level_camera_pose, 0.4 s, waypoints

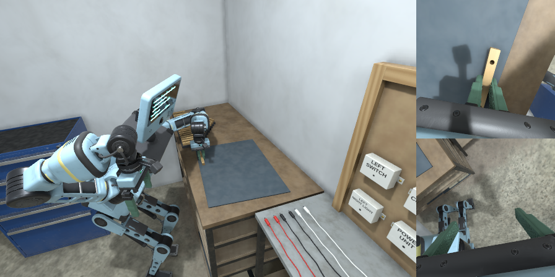R -249 475 482, 0 100 0, -8 0 -100, 110. L -102 741 1054, 0 100 0, -98 0 -20, 14. Base. Camera 759, -4 50 87, 100 8 0
R438619371500600500492500400110 L475685513500600500402500480014 B500500500

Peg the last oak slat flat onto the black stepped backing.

L476674518501600501403501476000
